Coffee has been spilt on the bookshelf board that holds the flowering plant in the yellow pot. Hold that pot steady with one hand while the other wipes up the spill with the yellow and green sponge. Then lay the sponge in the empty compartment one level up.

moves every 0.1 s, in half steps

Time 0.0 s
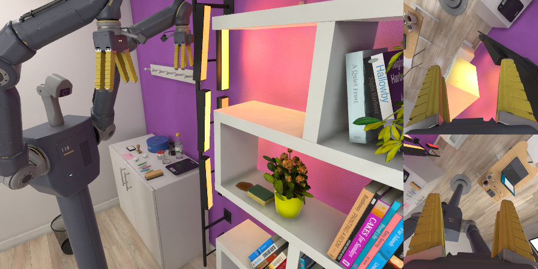C521 R438530435500600500477500403110e363511421 L480530542500600500523500597110e404512533

hold
hold
Le504506489
Le509510480
L502500498500498500500
R504504497 L502496500500492500500
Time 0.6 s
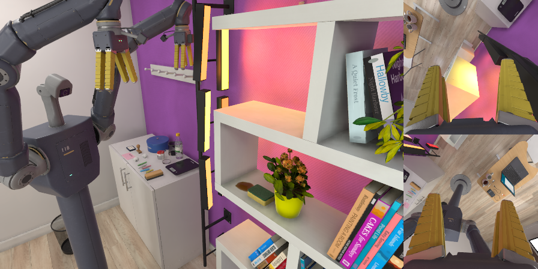C521 R438530435500600500477500403110e363511421 L480530542500600500523500597110e406513530

R509508495502498498500 L504492499498484498500
R517518489503498493500 L510484497495470495500
R524526482505498491500 L515476492495456491500
R533534477506496489500 L519468489494448489500e515506504
R541540474508494487500 L525466488492442485500e515506506
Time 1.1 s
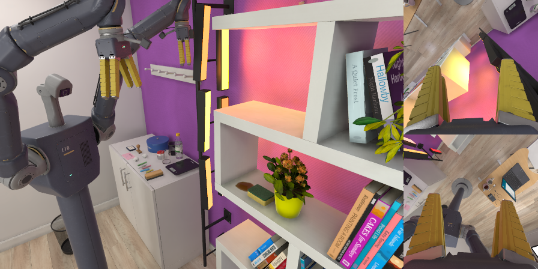C521 R443535431506600503479504402110e364514413 L483525540506600497492503600110e409514530

R544546471507494483500 L527462490491440483500
R546546471507494483500 L528462488491442481500
R548548470509494482500 L534460485492444475500
R548548472507494483500 L538460484494448471500
R541542474507494483500 L539464480499458468500
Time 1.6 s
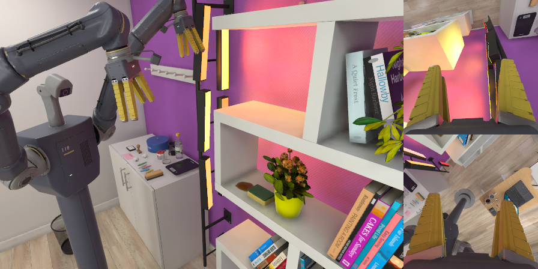C521 R455547424520597510486513402110e367524397 L491514537528596499445517582110e416520527

R533534479506496485500 L537470480505470467500
R532532481504496487500e501524469 L537474478509478468500
R535534480504496487500e490502489 L537480474517490467500
R535538480506496487500e482490499 L536486472525502466500
R537538478506496485500e483492496 L533492465533512467500e529576425
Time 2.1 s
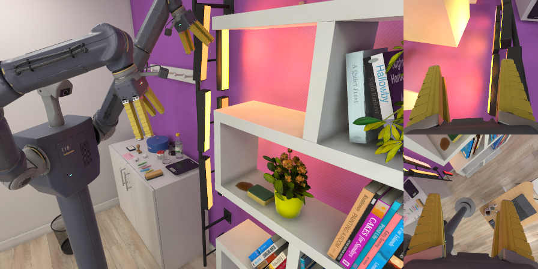C521 R464557418531594516492519402110e366528391 L500508531554583515439526575110e423532514

R543544475506494483500e490504489 L531500461542520471500e538592430
R549548474505494481500e495512483 L526510458549526476500e545602437
R549552474507494481500e500518476 L520518459554530480500e547606446
R547552477505494479500e504524473 L514522457554530486500e540604456
R549552478505496479500e506528471 L512526458555528490500e535598464
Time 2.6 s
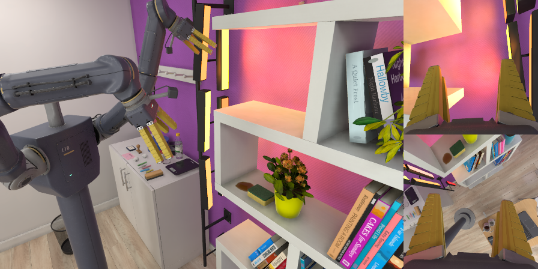C521 R477570412545587523501525403110e366531386 L506511520575559530463500593110e434557499

R550552480505496479500e510532470 L510532458556528494500e535596477
R550552480505496479500e512536470 L508534456556528496500e539596490
R548552481505496479500e514540470 L506538457556526498500e543594502
R548552483505496479500e516542471 L506542457557524500500e537590506
R550554484503498479500 L503546455559522501500e531588505
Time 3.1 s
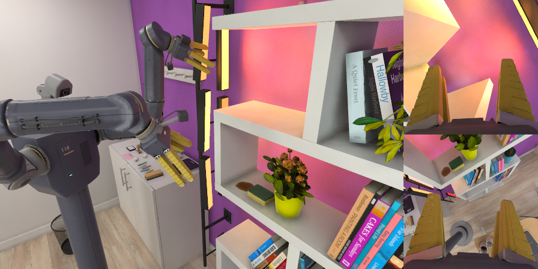C521 R490583407559576528510528405110e369541379 L508520508586537535485452587110e444583496

R551554486503498479500 L503548455559522501500e525586506
R549552487503498477500 L501552453557520503500e522582511
R549554487503500477500e519542481 L501556453557518505500e513582504
R549554491501502478500e523538489 L501560451559516505500e511580506
R550554495501502478500e527540490 L500562449560516507500e515578518
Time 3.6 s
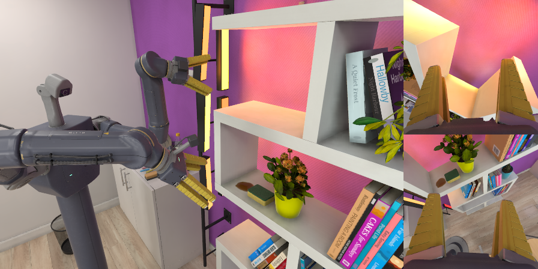C521 R503598404572563530516527405110e375553373 L508534495592520535500414550110e448605498

R552554494501502478500e529544492 L502568449560514507500e511576517
R552554494501502478500e532542497 L502572447560514509500
R550554498499504478500 L502576445560512511500
R551554500499506478500 L504580447560510511500
R551552504499506478500 L508584446561510513500e506562525
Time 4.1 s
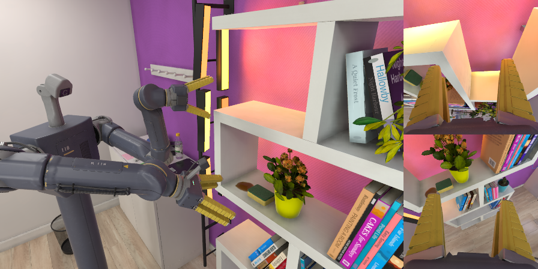C521 R516612403583548528518524405110e384564373 L508554481594509532511401496110e448626500

R552552506499506478500 L510590446559508515500e509556531
R552552510497508478500 L515594449557506518500e499554518
R552552510497510478500e549540527 L517598449556506520500e487556508
R552550510497512478500e546552523 L521598454554506520500e487552506
R550546513495512479500e543560520 L526600460550506523500e487546506
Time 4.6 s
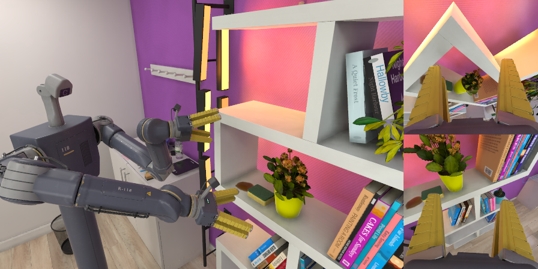C521 R530625405593531521515518403110e396576378 L512579467595507530523419446110e447641504

R543540514495510483500e539562516 L529598463546506525500e489536506
R536532513498510486500e530556514 L533600467543506528500e491528505
R526524510498508488500e522546511 L540600472541506530500
R517516507e513534506 L545598477537508531500
R509508503499502496500e507520503 L548598483533508531500
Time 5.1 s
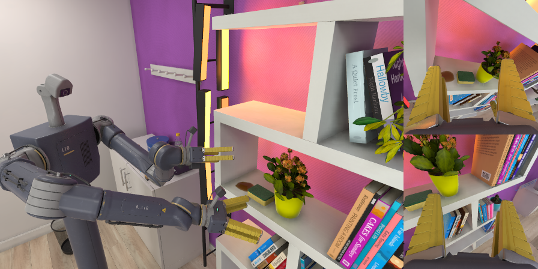C521 R539633408597521513510514402110e403589381 L522605459593519530536455418110e445647505

R504500501500502498500e502508502 L553596488531508534500
Re502504500 L560594493527508534500
L562592497524510537500
L563586501520510535500
L559576503515510532500
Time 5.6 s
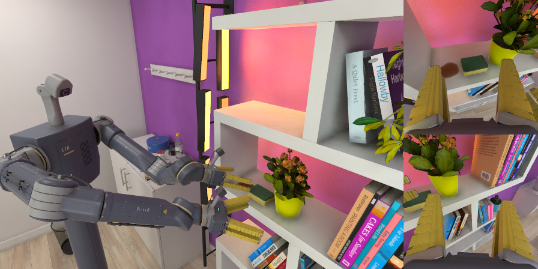C521 R539634408597520512509514401110e404590381 L537630457586540532539489408110e446645505

L549560505510508527500
L535540503507506517500
L518518501501504510500
L508506501
hold
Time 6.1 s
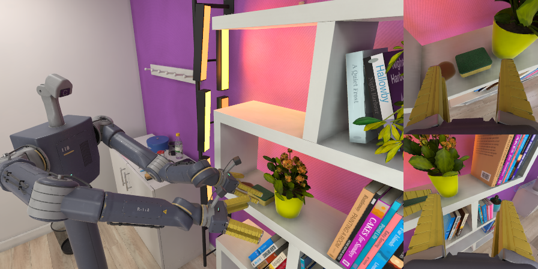C521 R539633408597520512509514401110e404590381 L545639458581550531535500407110e447640503

L500500500500500500500
hold
L504502499500500502494
L510508500499500504500
L520518501495500509500
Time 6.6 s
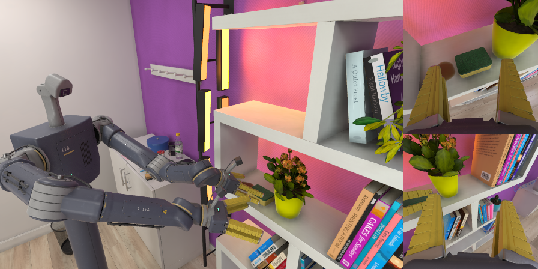C521 R539633408597520512509514401110e404590381 L546640458580551531536500407108e447639503

L533526503494498515500
L539528506494498515500
L536524509495500509500
R500500500 L532516509497502505500
L526510508
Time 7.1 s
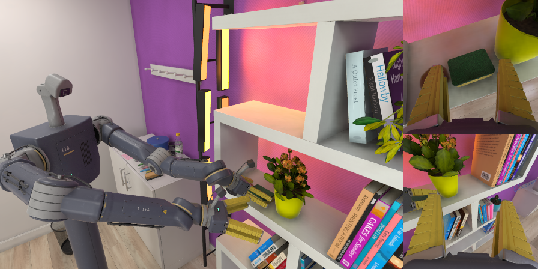C521 R539633408597520512509514401110e404590381 L555647460574560529536500407104e449627500

L519504505
hold
hold
hold
L500500502500500500472
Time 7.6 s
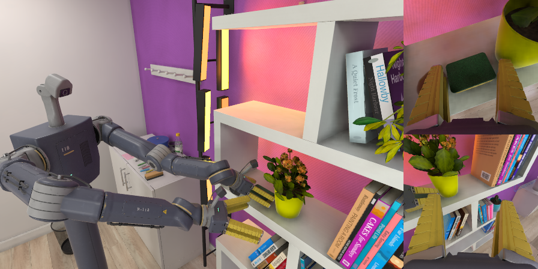C521 R539634408597520512509514401110e404590381 L557647461575560529536500407104e449624500

hold
L500500500
hold
hold
hold
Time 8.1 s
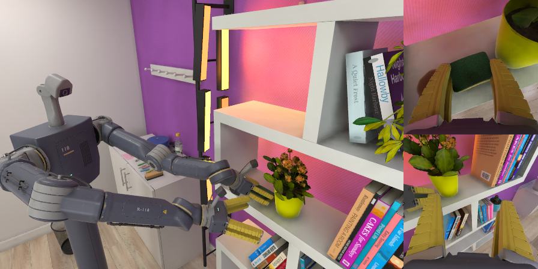C521 R539634408597520512509514401110e404590381 L557647461575560529536500407078e449624500

hold
hold
R503502508500500498500 L498492502
R509502519 L495482507
R520506537497502496500e521518521 L492472515500496500500
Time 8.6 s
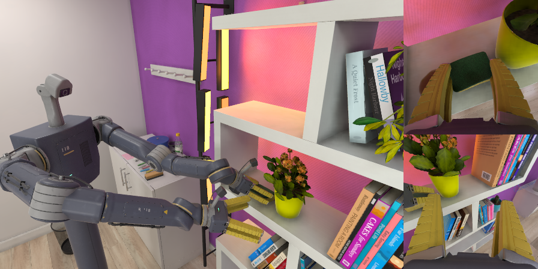C521 R540634410597519512510514401110e405591382 L557645461575560529536500407078e449625501

R528506554497502494500e529528532 L486470526500494502500
R534510564497504494500e537528543 L478478542499488504500e515530534
R537508569497504492500e540522553 L470494557497482505500e518538542
R537510573497504492500 L467500562497480507500
R537512569497504492500 L468504557497480507500
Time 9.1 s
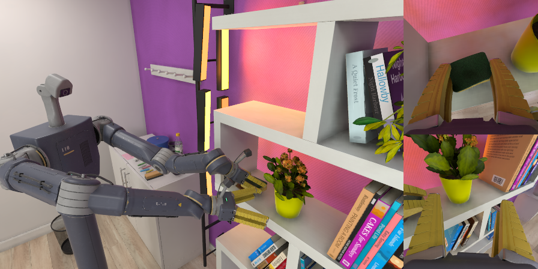C521 R549636426599514509508510401110e414597394 L551641473569563536546500411078e453633509

R538512561 L476502544499484504500
R538512553497502496500e534524562 L486502530501490504500
R531510534e524518549 L494500515500494502500
R519510519e515514530
R509504505e506508513
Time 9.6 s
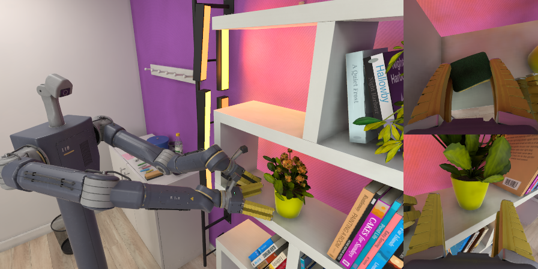C521 R557639438599512507506508401110e422603408 L547641479565565540553500415078e454636513

Re503502504
hold
hold
R508502501
R521504503
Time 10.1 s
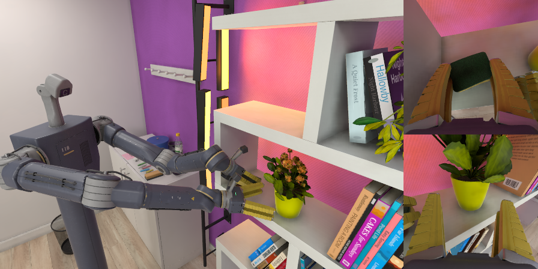C521 R558639438599511507506508401110e422604409 L547641479564565541553500415078e454636513

R535508505
R545508503
R543506502
R533502503
R529498504500500498500
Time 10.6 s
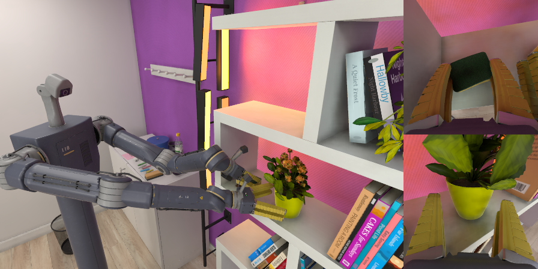C521 R568640439599512508507508401110e427613421 L547641479564565541553500415078e454636513

R527496506
R522488511501498496500
R515482508
R509504495500502500500e506528552
R504522489498502502500e504522538
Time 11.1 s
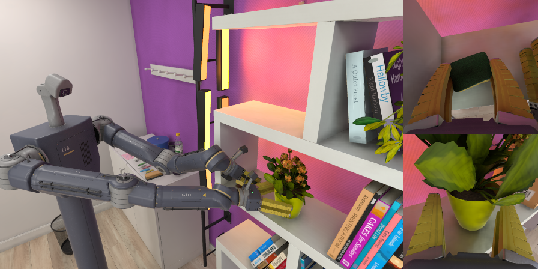C521 R573638440599510508507509401110e429622436 L547641479564565541553500415078e454636513

R499522494500502502500
hold
R500498500500500500477
hold
hold
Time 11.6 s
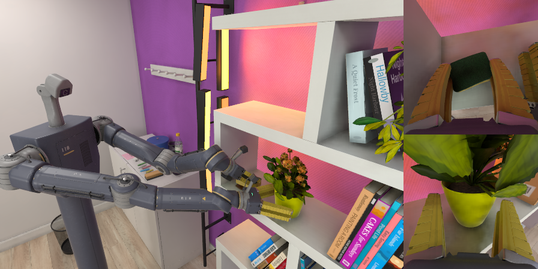C521 R573641439599511508507509401110e429624438 L547641479564565541553500415078e454636513

hold
hold
hold
hold
hold
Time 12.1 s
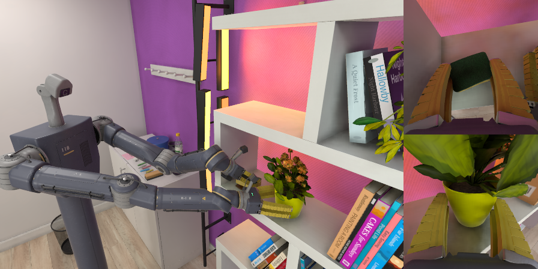C521 R573641439599511508507509401089e429624438 L547641479564565541553500415078e454636513

R500500498500500500493 L501514506
L503526510
L511534517
R502500500500502500504 L517528522
L516518528
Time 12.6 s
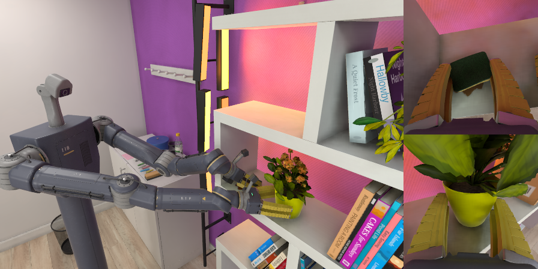C521 R573641439599511507506508401088e429624438 L549647483564565541553500415078e454640515

L510506525
L492502513
L474502500e500520516
L461502486
L460502476
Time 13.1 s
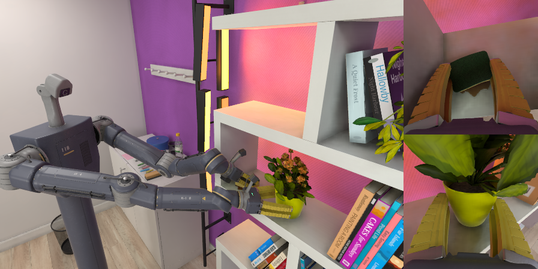C521 R573641439599511507506508401087e429624439 L546648485565565541553500415078e454645519

L460502466
L471502466
L492500475
L517500489
L533500507
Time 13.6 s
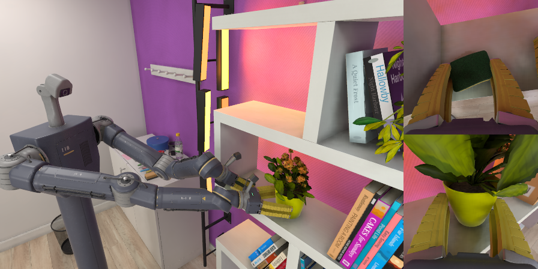C521 R573641439599511507506508401087e429624439 L541648478564565541553500415078e452644514

L542502524
L544500534
L538500535
L517500530
L493502521e506518527
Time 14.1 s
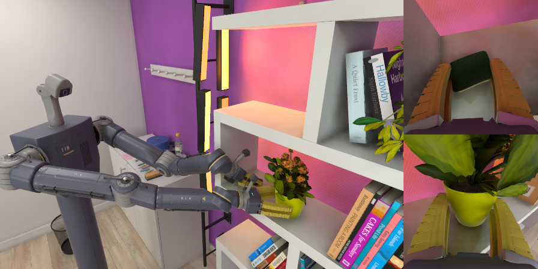C521 R573641439599511507506508401087e429624439 L550648485564565541554500416078e454641517

L474502502
L463502483
L457502468
L458502466
L475500469
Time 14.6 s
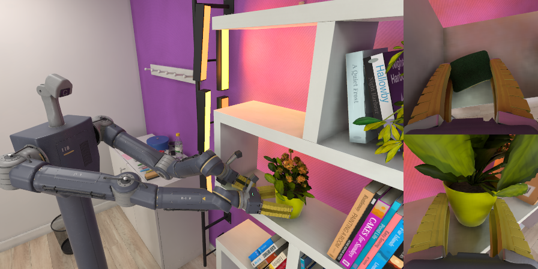C521 R573641439599511507506508401087e429624439 L541648481565565540553500415078e453646517

L494498473
L513492490
L526482508
L527470520
L519458515500500498500e516470510
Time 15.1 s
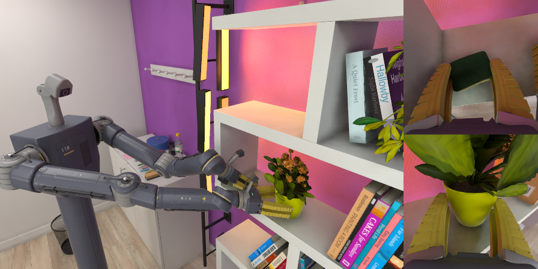C521 R573641439599511507506508401087e429624439 L544644480564565541554500416078e453641515

L507450505501500496500
L500450500
L495454493502500498500
L495464495502500498500
L498480498502500498500
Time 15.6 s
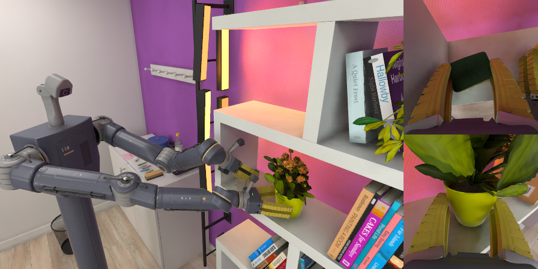C521 R573641439599511507506508401087e429624439 L544632480566563542554500416078e455634514

L500494500
hold
hold
R498500500500498500523 L495496495501500496500
L488488488501500492500
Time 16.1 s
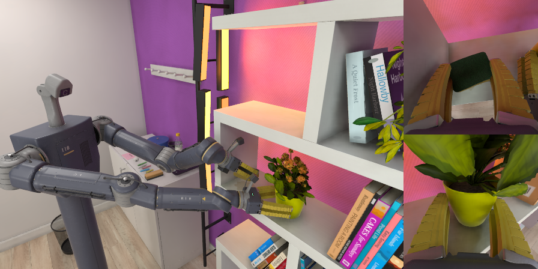C521 R573641439599511507506508401087e429624439 L544631480567561542554499416078e455634514

L475474471502500486500
R500498500 L465456459503500481500e491498483
L457440444503502481500e490482473
L458428438504502483500e488466461
L458420436502502488500e485452456
